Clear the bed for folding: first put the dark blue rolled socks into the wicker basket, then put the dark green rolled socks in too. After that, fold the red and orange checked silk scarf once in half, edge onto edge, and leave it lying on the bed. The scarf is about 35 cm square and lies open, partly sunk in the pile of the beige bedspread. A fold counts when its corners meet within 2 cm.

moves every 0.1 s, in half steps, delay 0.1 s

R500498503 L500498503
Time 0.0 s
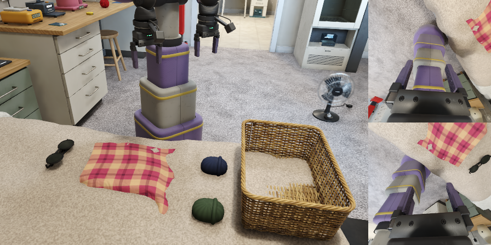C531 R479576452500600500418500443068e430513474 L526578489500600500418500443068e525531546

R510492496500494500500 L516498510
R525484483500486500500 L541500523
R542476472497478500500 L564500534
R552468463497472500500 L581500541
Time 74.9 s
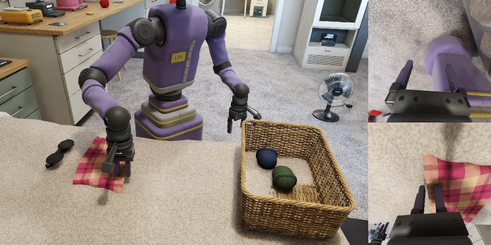C531 R464642403500600499400500499018e435589451 L565669509500600500418500443068e552615563

R490506504
R489506502
hold
hold
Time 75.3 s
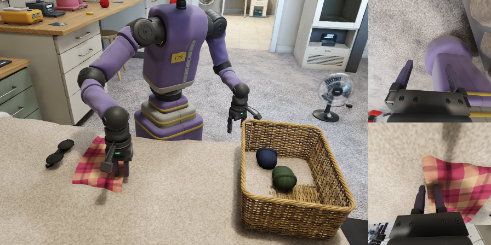C531 R462642402499600499400499499016e434589451 L565669509500600500418500443068e552615563

hold
hold
hold
hold
R512498511502494499500
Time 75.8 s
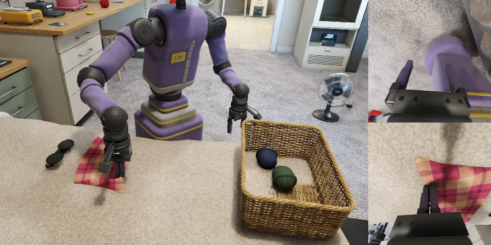C531 R462642402500600499400500499002e434589451 L565669509500600500418500443068e552615563

R524492519502486499500
R528490523500482500500
R529492525500480500500
R531496524500480500500
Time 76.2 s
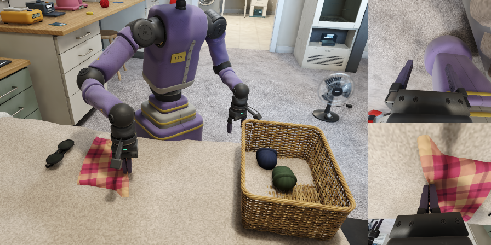C531 R468641407500600500401500486002e434589452 L565669509500600500418500443068e552615563

R531498524500480500500
R528498523499480498500
R528498523500478497500
R527498525502478499500
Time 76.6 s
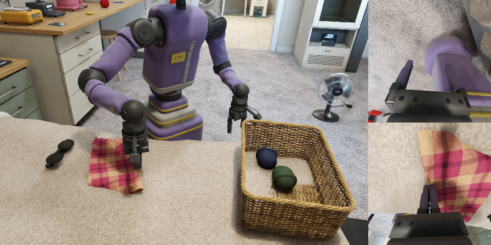C531 R474641411500600500404500470002e435590452 L565669509500600500418500443068e552615563

R525500526500480500500
R524500524500480500500
R522502526500480500500
R521502527500480500500
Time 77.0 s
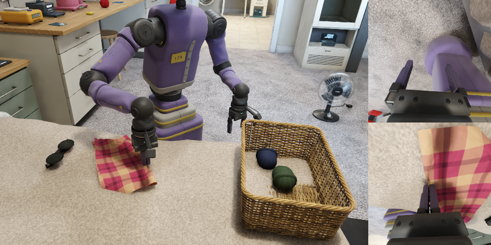C531 R480641416500600500410500456002e436592452 L565669509500600500418500443068e552615563

R518502527500480500500
R516502528500480500500
R516502528500480500500
R514502528500480500500
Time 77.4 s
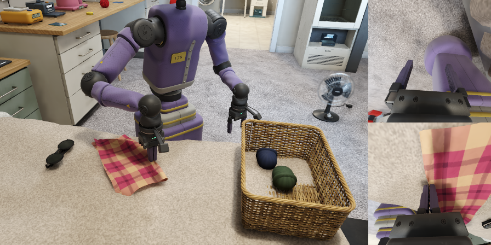C531 R484642422500600499418500443002e436593452 L565669509500600500418500443068e552615563

R514502528500480500500
R515502527502480499500
R515504527502480499500
R515504529500480500500
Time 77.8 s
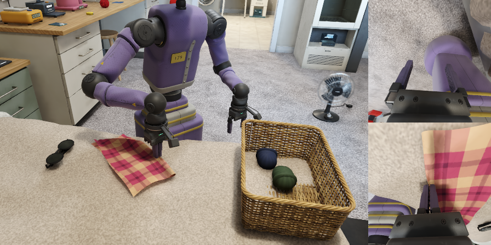C531 R487643428500600500428500431002e437594453 L565669509500600500418500443068e552615563

R515502529500480500500
R514502525500482500500
R511502519500486500500
R505500512500492500500
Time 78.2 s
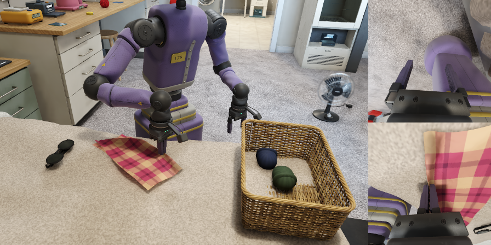C531 R490644433500600500438500422002e438595453 L565669509500600500418500443068e552615563

hold
hold
hold
R501506502
R503512500
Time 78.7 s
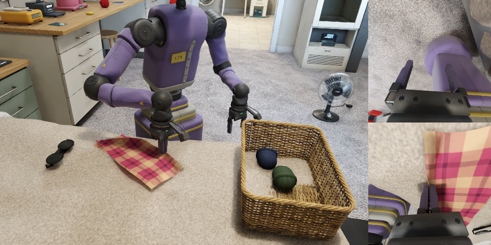C531 R490645433500600500439500421002e438596454 L565669509500600500418500443068e552615563

R503508500
R501502502
hold
hold
R498498501500498500532
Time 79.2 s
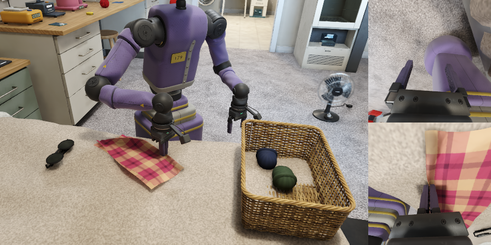C531 R491646433500600500439500421002e438596454 L565669509500600500418500443068e552615563

hold
hold
hold
hold
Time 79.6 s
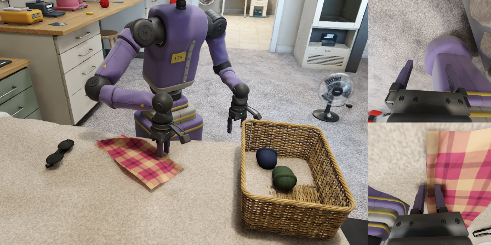C531 R491646433500600500439500420034e438596454 L565669509500600500418500443068e552615563

hold
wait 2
R501486502
R503466503
R507444499
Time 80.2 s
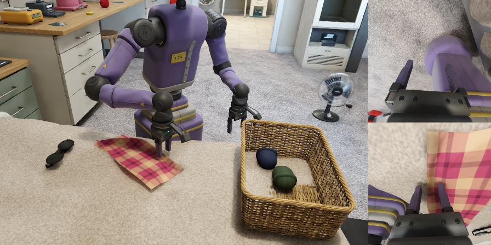C531 R491642433500600500439500420034e438595453 L565669509500600500418500443068e552615563

R516428491
R519428486e526480469
R521438485e524470466
R515458490e519474476
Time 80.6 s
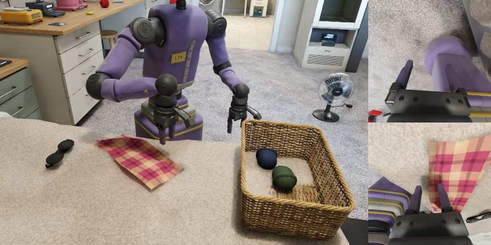C531 R495628430500600500439500420034e442590447 L565669509500600500418500443068e552615563

R506480495
hold
hold
R500500503
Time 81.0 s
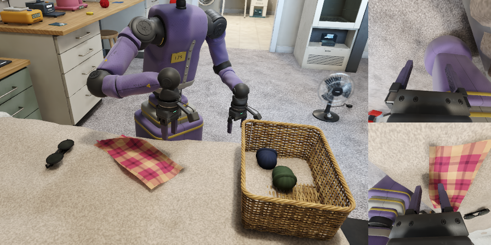C531 R496625429500600500439500420034e443589446 L565669509500600500418500443068e552615563

hold
hold
hold
hold
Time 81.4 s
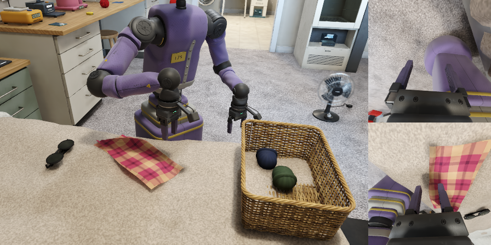C531 R496625430500600500439500420034e443589446 L565669509500600500418500443068e552615563

hold
hold
hold
hold
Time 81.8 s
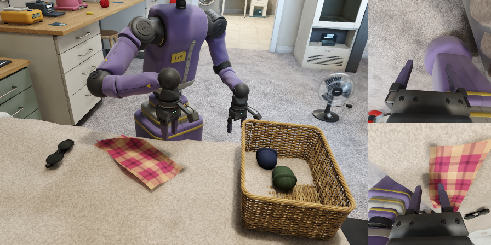C531 R496625430500600500439500420034e443589446 L565669509500600500418500443068e552615563

done
